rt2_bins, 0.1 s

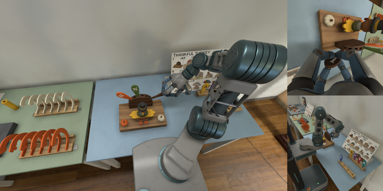R 431 -38 166, 1 55 -84, 70 59 40, 13, tips 0 -15 157, 15 0 157, 0 16 156, -15 0 157. Base. Head -7 54. Camera 13 153 741, 58 -8 -81, -13 -99 0

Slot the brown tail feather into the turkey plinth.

0 128 130 127 128 128 128 255 128 128 128 128 128 128 128 128 128 128 128 128 128 128 128 128 128
